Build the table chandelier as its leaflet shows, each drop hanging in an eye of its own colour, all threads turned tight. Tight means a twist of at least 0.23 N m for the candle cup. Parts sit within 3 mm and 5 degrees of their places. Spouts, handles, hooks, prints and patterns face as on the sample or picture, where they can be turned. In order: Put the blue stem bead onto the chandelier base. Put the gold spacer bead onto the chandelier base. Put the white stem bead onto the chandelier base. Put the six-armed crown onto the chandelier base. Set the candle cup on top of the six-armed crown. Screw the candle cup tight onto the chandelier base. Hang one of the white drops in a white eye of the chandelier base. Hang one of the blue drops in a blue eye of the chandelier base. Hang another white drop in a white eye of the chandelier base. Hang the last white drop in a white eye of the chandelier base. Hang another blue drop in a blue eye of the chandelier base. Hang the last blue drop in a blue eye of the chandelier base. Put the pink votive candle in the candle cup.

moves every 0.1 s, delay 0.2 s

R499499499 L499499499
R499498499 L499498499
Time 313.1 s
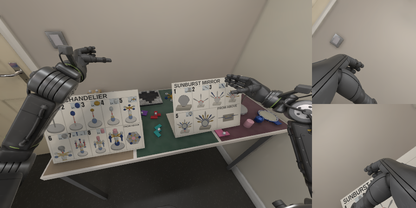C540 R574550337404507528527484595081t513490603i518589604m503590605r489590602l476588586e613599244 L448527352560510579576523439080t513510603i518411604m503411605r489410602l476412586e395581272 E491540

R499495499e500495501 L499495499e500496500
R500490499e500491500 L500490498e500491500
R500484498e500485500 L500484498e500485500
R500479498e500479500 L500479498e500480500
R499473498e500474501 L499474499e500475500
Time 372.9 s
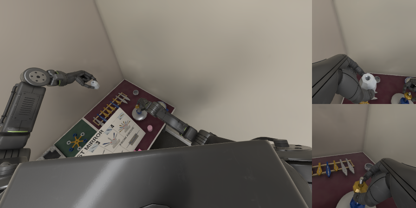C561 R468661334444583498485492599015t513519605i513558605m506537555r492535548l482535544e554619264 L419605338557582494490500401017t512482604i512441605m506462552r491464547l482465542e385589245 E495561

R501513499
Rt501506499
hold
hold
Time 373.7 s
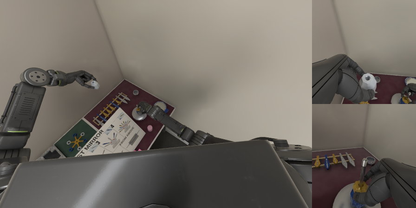C561 R468672334444583499485492599015t514520605i512558605m506537554r492535548l482535544e551619263 L419605338557582494490500401017t512482604i512441605m506462552r491464547l482465542e385589245 E495561

R502497499t500499500i500502500m500500499 L539530503500518500500
R506493499t500498500i500502500 L546535504500523500500e516511526
R511487499t500498500i500502500 L548537504500525500500e517509529
R520477497t500495500i500505500m500500502r500500501l500500501 L548537503500526500500e516504532
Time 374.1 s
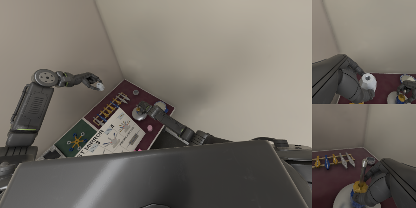C561 R468672334444583499485492599017t514518605i512559606m506537554r492535548l482535544e552619263 L425610338556582488480500402017t512482604i512441605m506462552r491464547l482465542e388592248 E495561

R530470492499500500500t499494500i500507500m500500505r500500503l500500502 L548536503501527500500e517501535
R540470481m500499506l500500503e549497489 L548536503501527501500e520499538
R547475469498499500500m500500505r500500503l500498504e556495481 L549537503501527501500e523498540
R551485458497498501500m500500504r499500503 L549538503500526501500e529500541
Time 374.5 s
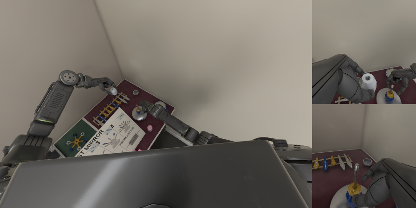C561 R473666333444583499486492599024t513514605i512564606m506537556r492535549l482535545e558619262 L440622339551582473454500411017t512482604i512441605m506462552r491464547l482465542e394594257 E495561

R552492452496498501500 L549537503500524500500e532499541
R551499449496498501500l500500501 L542532502500520500500e531501535
R550503448496498501500r500500501l500500501 L533525502501515500500e527501526
R548504449496498500500 L521515500
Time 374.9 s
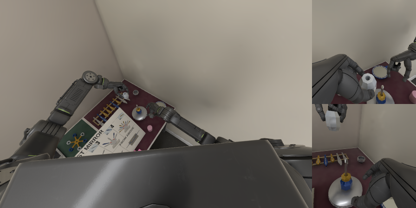C561 R486660324444583497485494599028t513511605i512567606m506536561r492535553l482533548e575617254 L452633339543582461433500426017t512482604i512441605m506462552r491464547l482465542e401594270 E495561

R544505451m500500501
R536503460498499500500r500499501l501500501
R527502470498499500500 L501500499
R517501482
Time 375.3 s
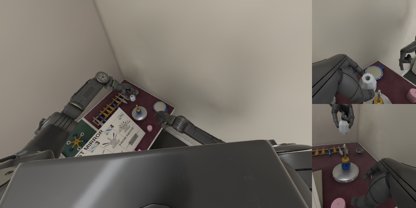C561 R502661307444582492483498599028t513511605i512567606m506537562r491535554l482533550e590612242 L462641340536582455422500438017t512482604i512441605m506462552r491464547l482465542e407594276 E495561

R509500491r500499501
hold
Lt502485496
hold
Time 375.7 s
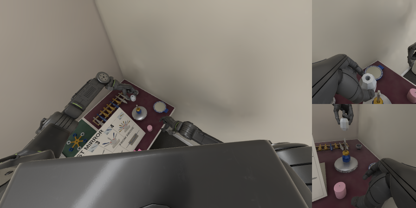C561 R509662300444582490483500598028t513511605i512567606m506536563r491534555l482533550e597608238 L462641340536582455422500438017t512482604i512441605m506462552r491464547l482465542e408594277 E495561

hold
hold
hold
R499500499
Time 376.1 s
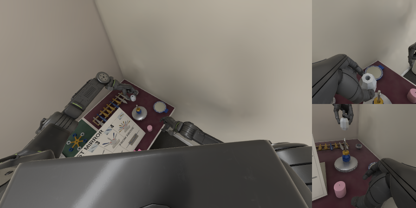C561 R509662299444582490482500598028t513511605i512567606m506536563r491534556l482533550e597608237 L462641340536582455422500438017t513482604i512441605m506462552r491464547l482465542e408594276 E495561

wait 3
L504502494
L508504489
L511507484499500500500
L511509483
